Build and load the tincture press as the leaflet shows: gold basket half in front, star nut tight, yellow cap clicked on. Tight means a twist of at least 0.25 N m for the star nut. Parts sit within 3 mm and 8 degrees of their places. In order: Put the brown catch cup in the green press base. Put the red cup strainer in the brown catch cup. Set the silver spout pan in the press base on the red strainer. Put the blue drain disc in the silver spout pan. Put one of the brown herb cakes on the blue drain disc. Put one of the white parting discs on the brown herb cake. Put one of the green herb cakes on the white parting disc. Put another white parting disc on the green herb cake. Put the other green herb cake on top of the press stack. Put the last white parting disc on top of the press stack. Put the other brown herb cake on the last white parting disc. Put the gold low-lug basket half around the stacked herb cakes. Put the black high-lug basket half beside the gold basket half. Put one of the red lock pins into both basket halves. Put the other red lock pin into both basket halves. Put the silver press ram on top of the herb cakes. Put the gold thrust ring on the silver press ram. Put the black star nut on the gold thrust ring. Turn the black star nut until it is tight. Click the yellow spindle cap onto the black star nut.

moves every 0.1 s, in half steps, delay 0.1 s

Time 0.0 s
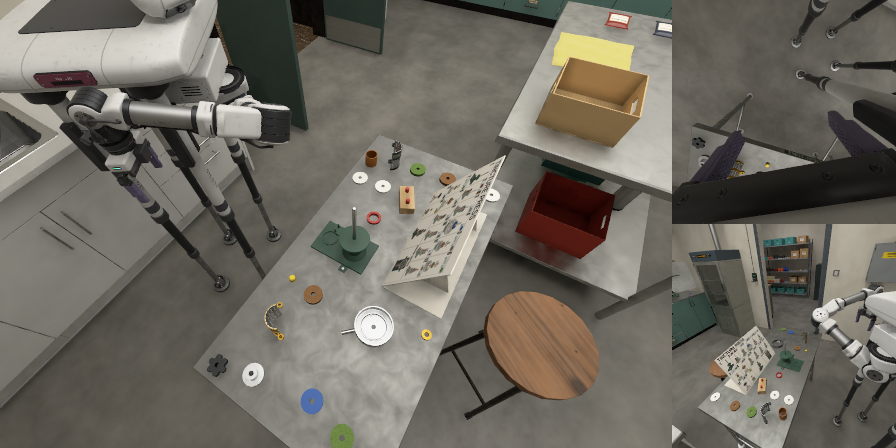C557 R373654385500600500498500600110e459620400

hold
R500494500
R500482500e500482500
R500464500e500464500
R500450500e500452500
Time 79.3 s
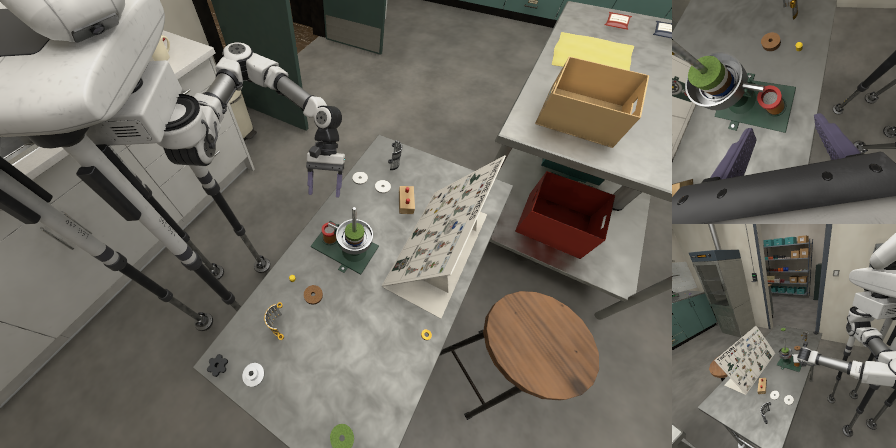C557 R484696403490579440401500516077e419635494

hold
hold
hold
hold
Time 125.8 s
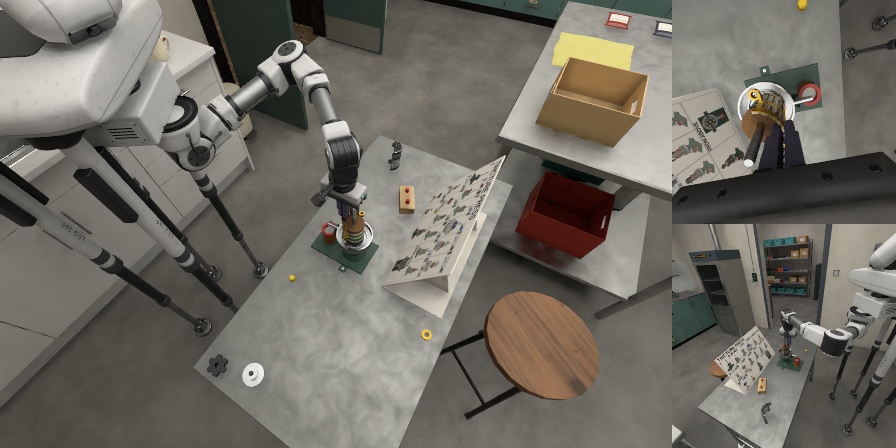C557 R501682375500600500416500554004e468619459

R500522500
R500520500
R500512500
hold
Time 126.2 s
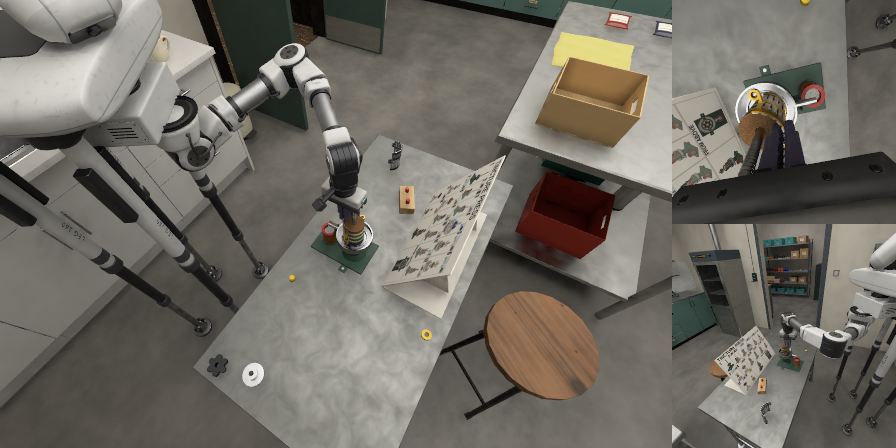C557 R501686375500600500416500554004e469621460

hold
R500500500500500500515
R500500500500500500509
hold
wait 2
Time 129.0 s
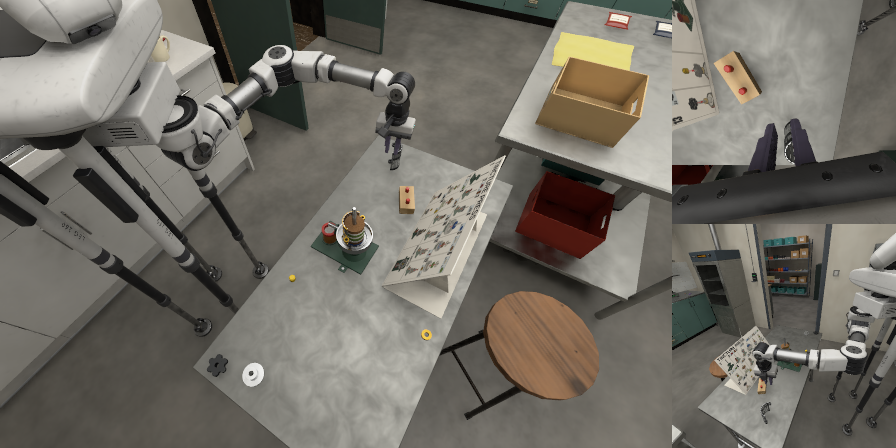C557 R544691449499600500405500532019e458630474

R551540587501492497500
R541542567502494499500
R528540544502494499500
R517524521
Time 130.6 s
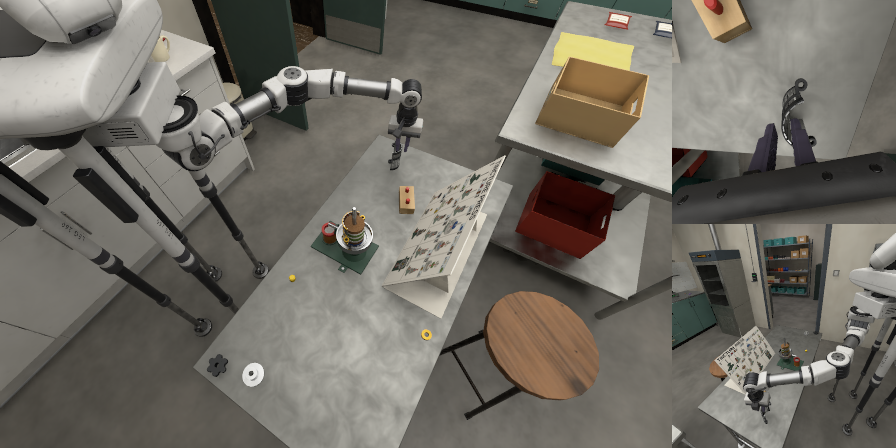C557 R554710467500600501403500525019e464641468

hold
hold
hold
hold
hold
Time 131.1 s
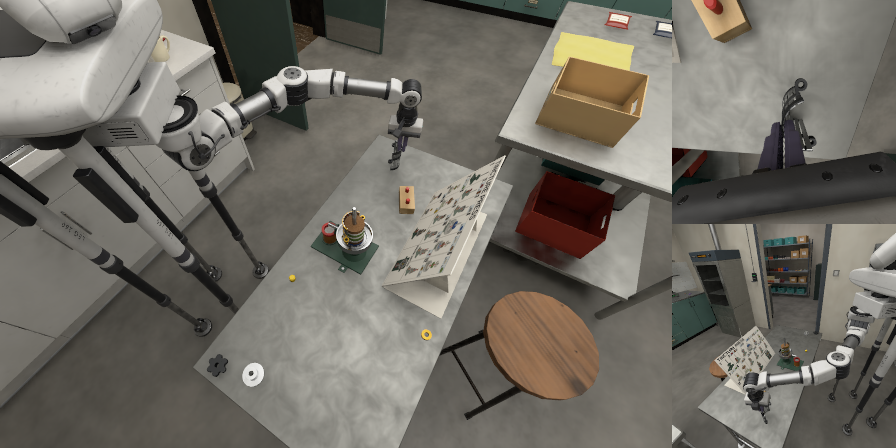C557 R554710467500600501403500525004e464641468

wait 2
R501484497
R499468489500502500500
R498458468500504500500
R493458444500506500500
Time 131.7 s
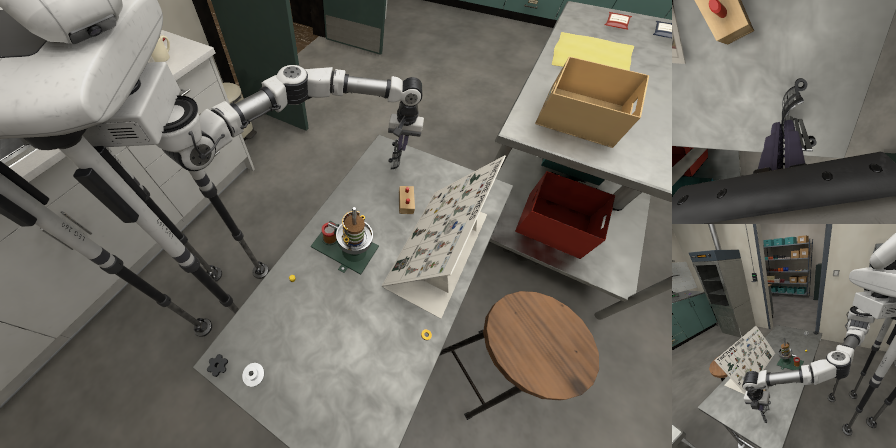C557 R554707465500600501403500526004e463638469

R491458418500506500500
R489460403498508501500
R488462397498508501500
R485464396500508500500
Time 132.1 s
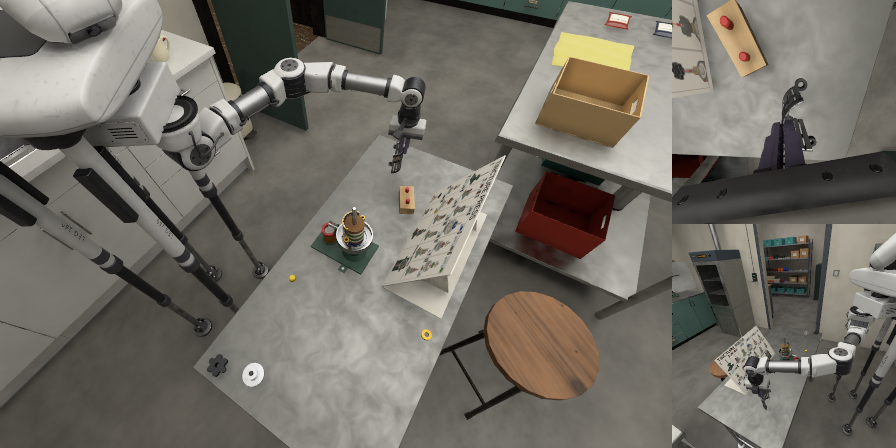C557 R552698448500600500405500531004e464633468

R485464396500508500500
R485466396498508501500
R485468396499508503500
R483470395501508502500
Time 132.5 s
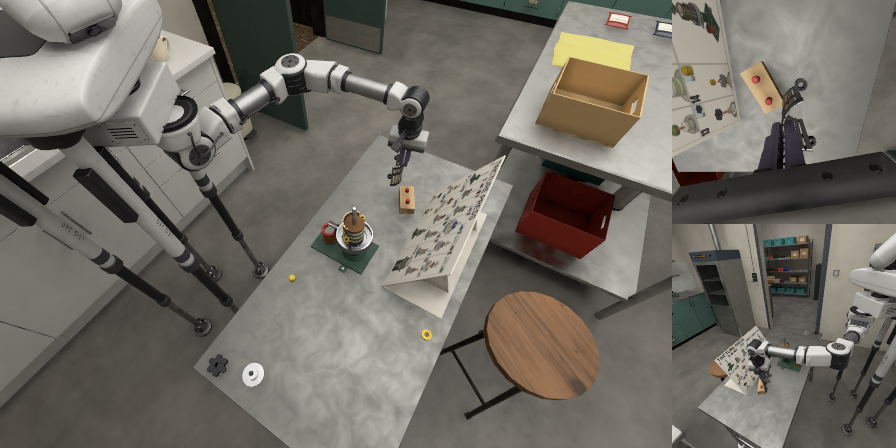C557 R549691427500600500407500536004e467629464

R480470394500510500500
R481470396500508500500
R479470397500508500500
R476472396500508500500
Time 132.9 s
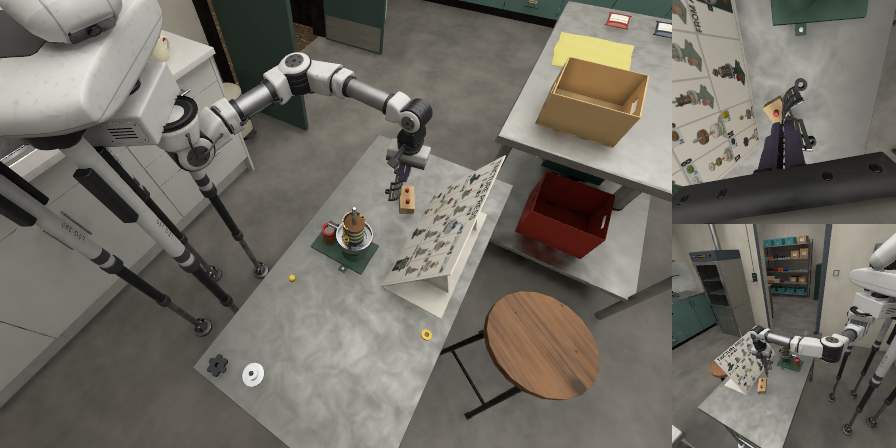C557 R545685405500600501409500541004e472625456

R473474398498508501500
R470474397498508501500
R468476398500508500500
R465478399500508500500
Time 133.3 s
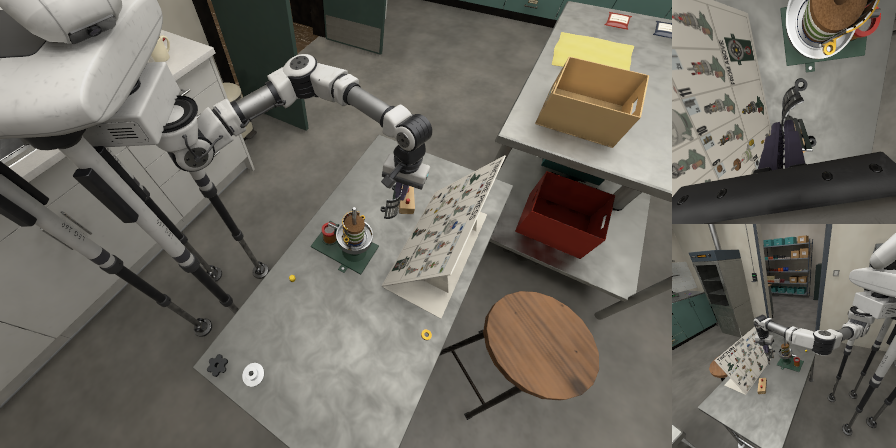C557 R540680383500600500412500547004e477622447

R457482407500508500500
R453486421500508500500
R450494442500506500500
R449500463498506501500
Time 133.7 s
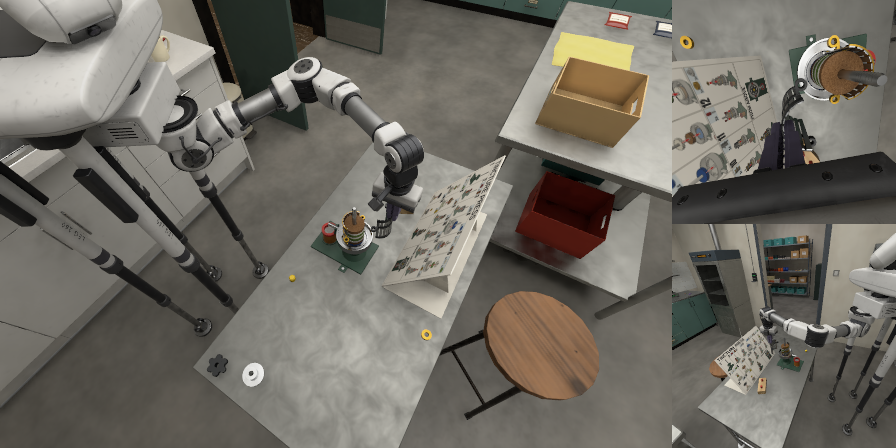C557 R531676365500600500414500552004e480619440

R451508486
R457510503500504500500
R474508506
R490502503
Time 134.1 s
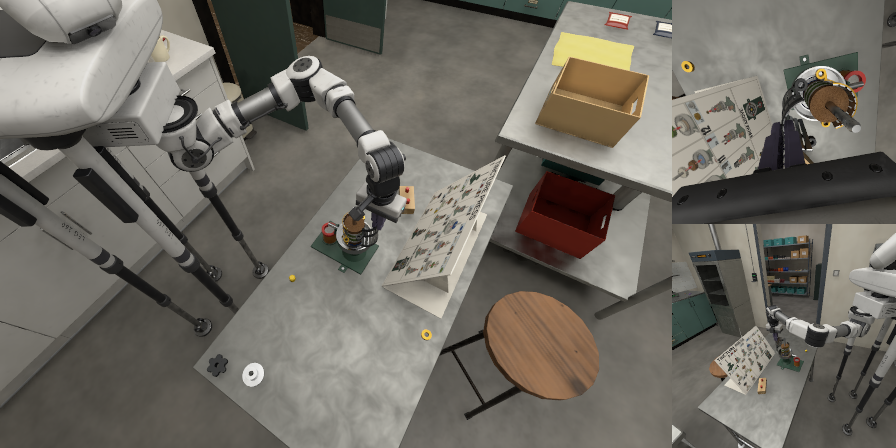C557 R521678363501600500416501554004e479619443

hold
hold
hold
R484504512
R468508522
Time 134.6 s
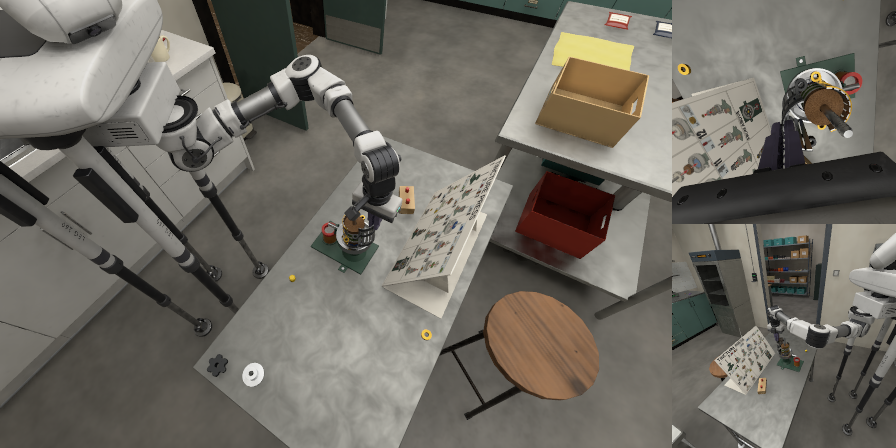C557 R521678363501600500416500554004e478619444

R468516522
R477522513499502503500
R489526505
R496524502e501518506
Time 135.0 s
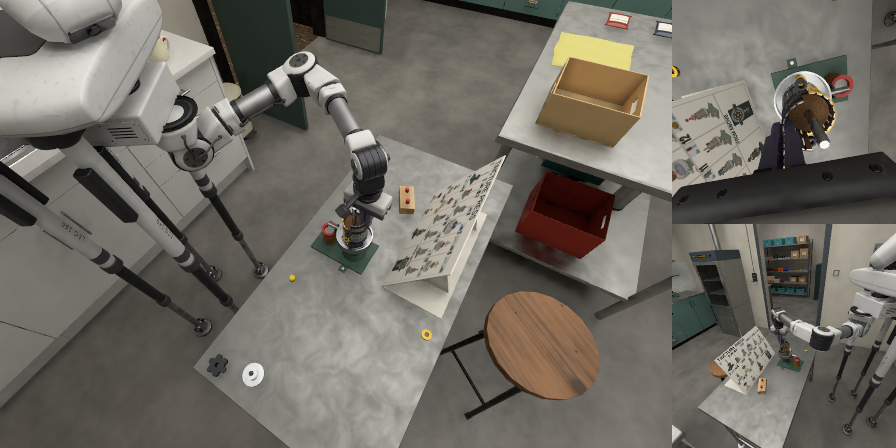C557 R515682367500600499416500555004e476621449

R501522502e502516504
R500520500e503514501
R500512500
hold
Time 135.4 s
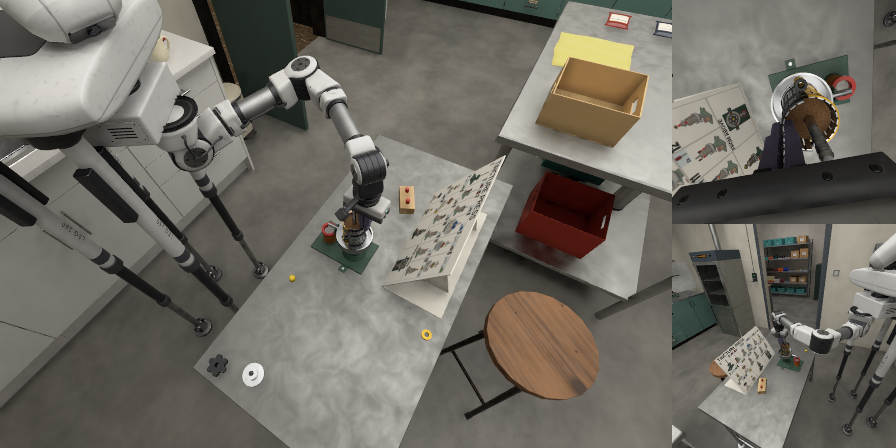C557 R515685367500600499416500555004e477624449

hold
R498494501
R498476501
R500460500
R500458500
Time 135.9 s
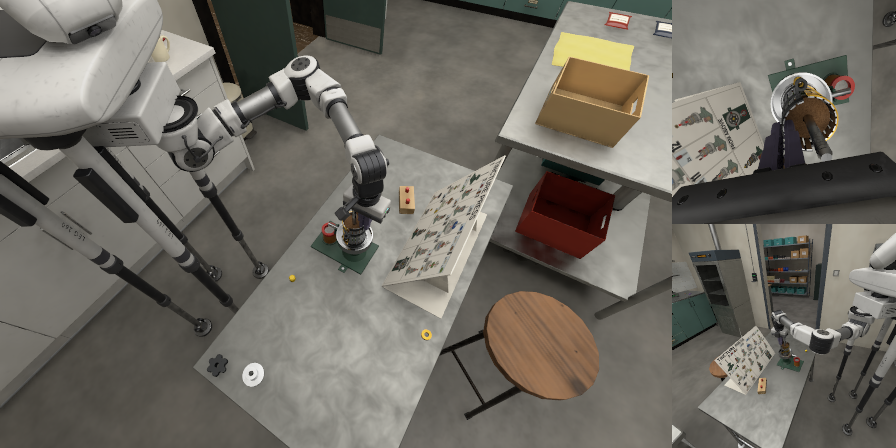C557 R515682367500600500417500555004e476621449

R500474500
hold
hold
R499514498
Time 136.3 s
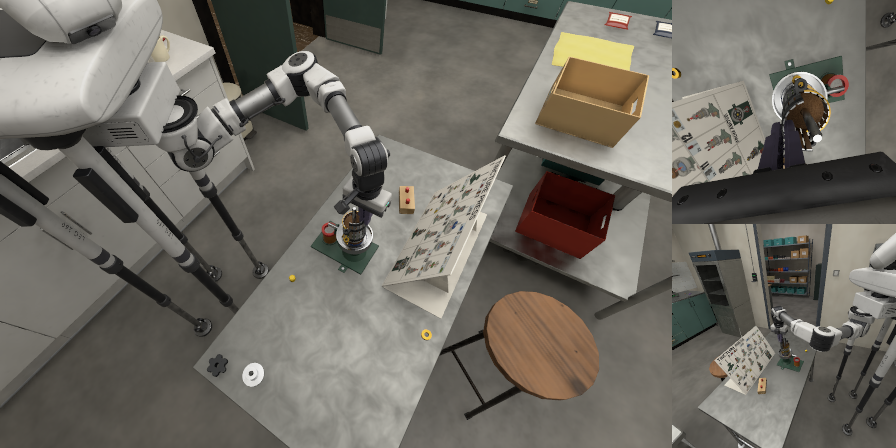C557 R515678367500600500416500555004e476620449

R499528498501500497500
R499532498
R500526500
R500522500
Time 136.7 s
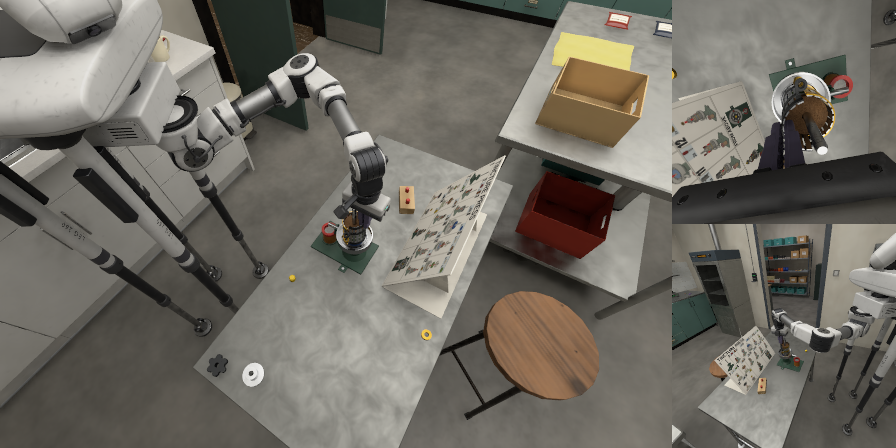C557 R515683366501600500417501555004e476622449

R500520500
R500512500
R500504500
hold
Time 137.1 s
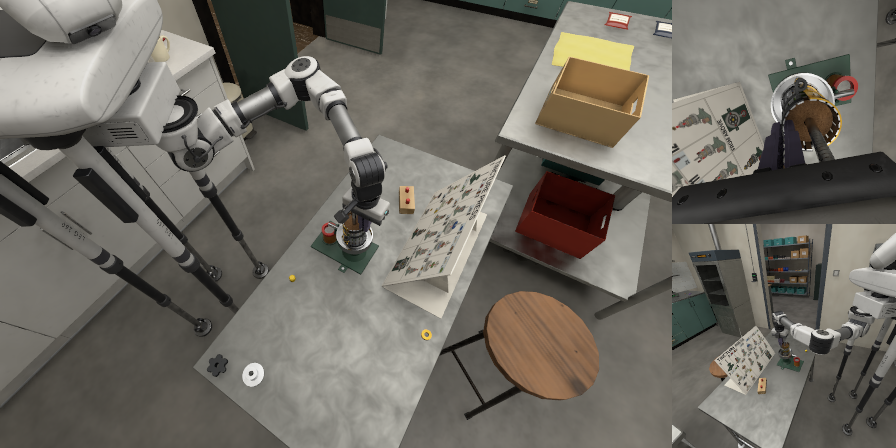C557 R515686367501600500416501555004e477623449

hold
R500502500498500501515
R500502500498500501509
hold
hold
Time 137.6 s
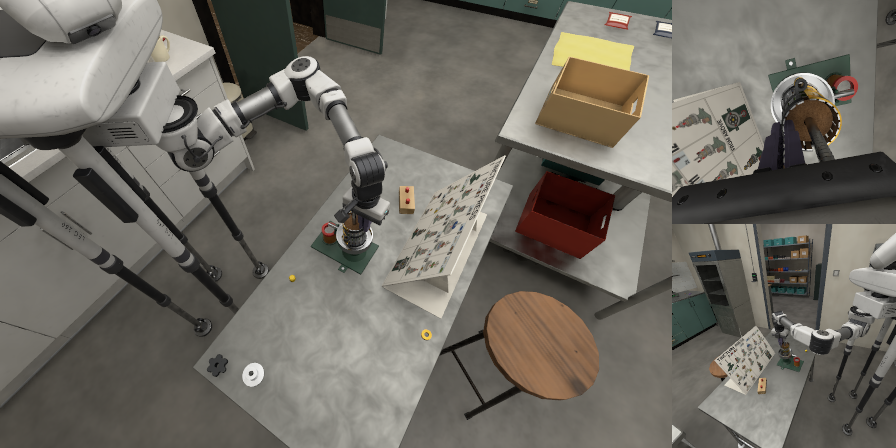C557 R515686367501600500417501555011e476624449

hold
hold
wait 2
R500482500
R502466504500498500500
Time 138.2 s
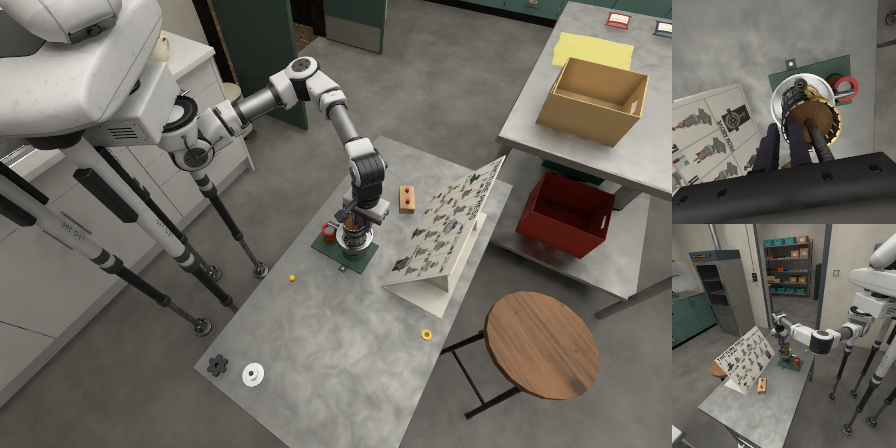C557 R515686367500600499416501555013e476623449

R514466520498496501500
R526480541495496504520
R542490564494494505500
R553496577491492504500
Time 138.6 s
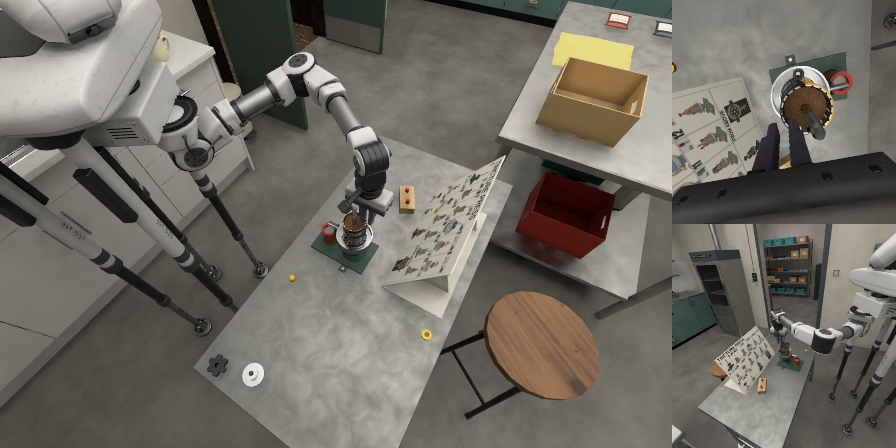C557 R518681372499600497415500553013e474623453

R558504583489490505500
R558512583489490505500
R558520583489492505500
R558524583489492505500
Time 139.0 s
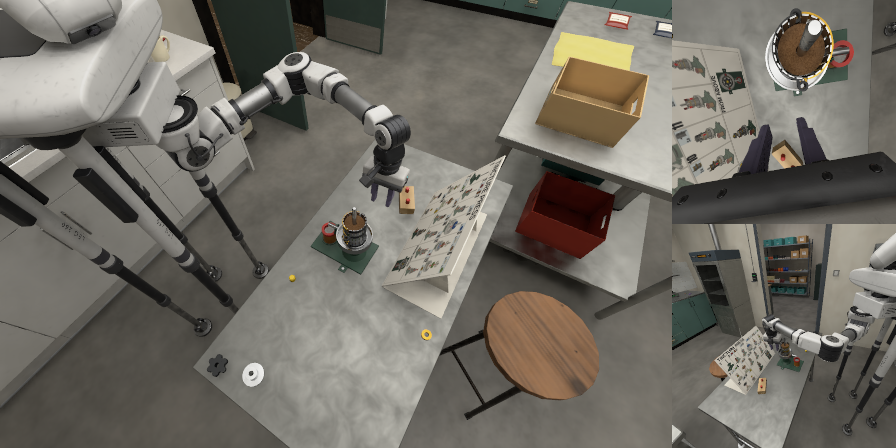C557 R530682389495599490412501547033e469628461

R558528583489490505500
R555532582489490505500
R554538578491490504500
R555542576491490504500
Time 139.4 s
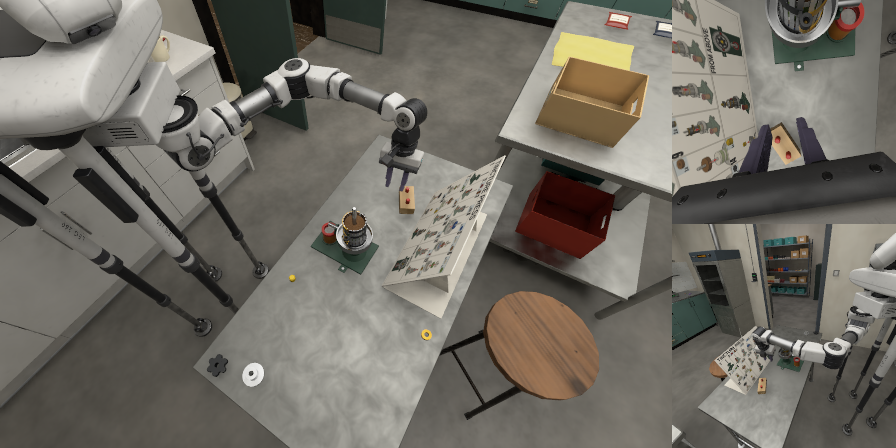C557 R542688407492598481409500541033e468635463

R553550572488492503500
R551556569488492503500
R545562560490490503500
R537566549492490502500
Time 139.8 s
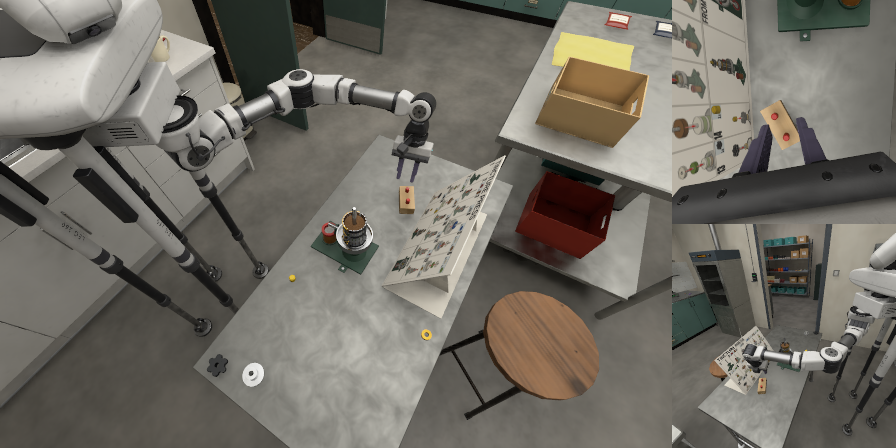C557 R552699422490596473406500535033e471643460

R524562531494494501500
R513552518494496501500
R507530505
R503510501500498500500
